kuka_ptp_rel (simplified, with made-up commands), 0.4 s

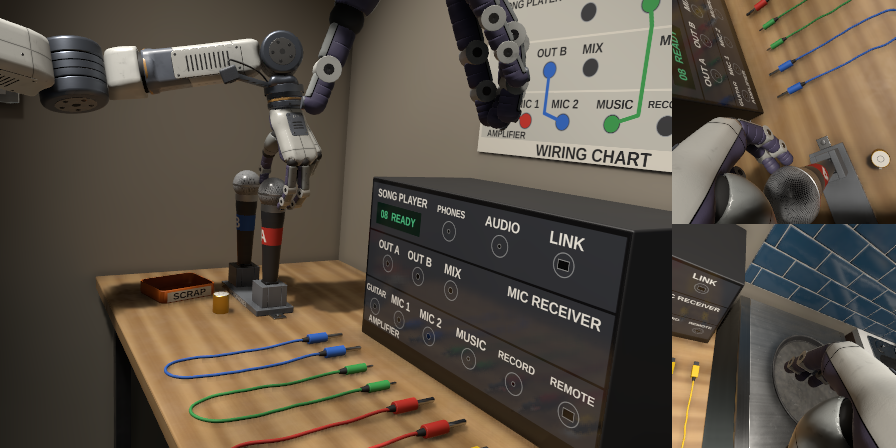R joints 90 14 -69 82 -127 93 -120, 643 -1 350, 0 0 -100, 100 0 0, 96, tips 15 -12 123, 21 106 124, 4 106 125, -13 107 122, -28 104 102. L joints 66 65 -49 62 78 -93 -59, 527 594 213, -25 40 -88, -59 66 46, 56, tips 15 -11 124, 24 -82 125, 6 -82 125, -10 -40 66, -22 -39 60. Torso joints 749. Camera 583 -385 334, 5 98 -17, 100 -4 6

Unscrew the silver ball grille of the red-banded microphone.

L: PTP_REL {A1 0.22, A2 0.12, A3 -0.49, A4 -0.18, A5 3.93, A6 -7.55, A7 -47.10}
L: GRIP(55.8)
